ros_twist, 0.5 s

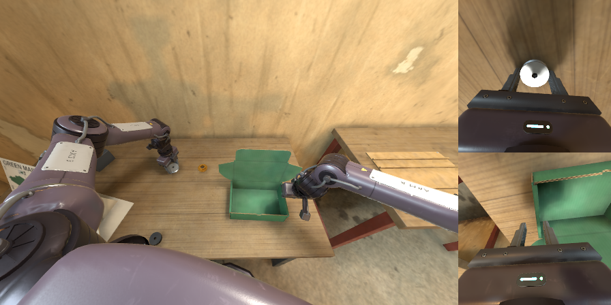R 492 -108 111, 27 9 -96, -27 96 1, 34. L 502 497 17, 0 0 -100, 100 0 0, 57. Base. Head 20 48. Camera 131 29 712, 63 23 -75, 34 -94 0

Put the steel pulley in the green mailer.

right_twist: {linear: {x: 0.000, y: 0.000, z: 0.000}, angular: {x: 0.00, y: 0.00, z: 0.00}}
right_gripper: {position: 0.034}
left_twist: {linear: {x: -0.002, y: 0.000, z: 0.166}, angular: {x: 0.00, y: 0.00, z: 0.00}}
left_gripper: {position: 0.048}
cmd_vel: {linear: {x: 0.000, y: 0.000}, angular: {z: 0.000}}
head: {pan: 0.00, tilt: 0.00}
